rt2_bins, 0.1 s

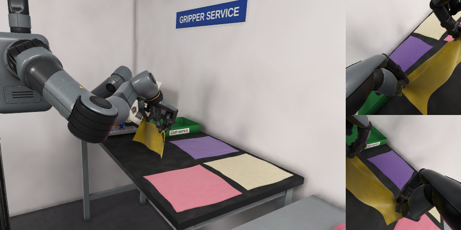R 525 -156 154, 2 3 -100, 98 19 3, 0, tips 17 28 123, 23 44 123, 6 42 122, -14 43 56. L 514 20 150, 0 0 -100, -99 12 0, 0, tips 16 -54 118, 24 -56 124, 6 -62 123, -14 -43 56. Base. Camera 90 -1057 452, 45 86 -24, 89 -45 4

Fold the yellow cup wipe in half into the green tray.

0 128 128 133 128 128 128 255 128 128 128 128 128 128 128 128 128 128 128 128 128 128 133 128 128 128 255 128 128 128 128 128 128 128 128 128 128 128 128 128 128 128
